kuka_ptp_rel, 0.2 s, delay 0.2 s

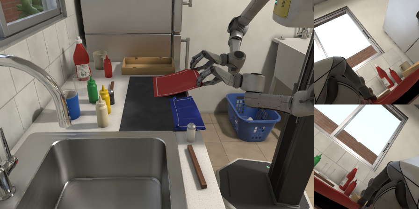R joints 23 38 -91 102 -71 -78 116, 464 -70 971, 78 14 -62, 61 11 79, 0, tips 17 42 133, 25 55 135, 6 58 136, -11 52 132. L joints -6 36 -60 104 -93 -56 115, 425 123 969, 80 -8 -59, -59 6 -81, 0, tips 17 -41 136, 25 -55 136, 6 -53 136, -11 -51 131. Torso joints 924. Base. Camera 431 1155 1400, 16 -87 -47, -98 -18 0

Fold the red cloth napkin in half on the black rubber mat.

R: PTP_REL {A1 -1.13, A2 1.03, A3 -0.66, A4 3.10, A5 -2.05, A6 -1.91, A7 -1.72}
L: PTP_REL {A1 -1.45, A2 0.33, A3 -0.91, A4 1.90, A5 -3.08, A6 -1.85, A7 -0.41}
